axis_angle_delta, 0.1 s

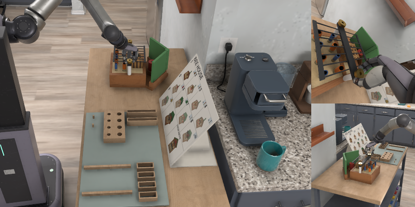R 81 -605 977, 0 0 -100, 37 -93 0, 23, tips 13 20 105, 20 57 106, 5 55 106, -8 34 56. Base. Camera -1289 -402 1897, 74 -19 -65, -19 -98 6

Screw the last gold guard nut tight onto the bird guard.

position: 0.1 0.1 0.0; rotation: 0.00 0.00 -1.00 25.1; gripper: 0.5; thumb: 0.1 1.6 -0.5; index: -0.1 -0.8 -0.3; middle: 0.0 -0.5 -0.3; ring: 0.0 0.0 -0.2
base: 0.0 0.0 0.0
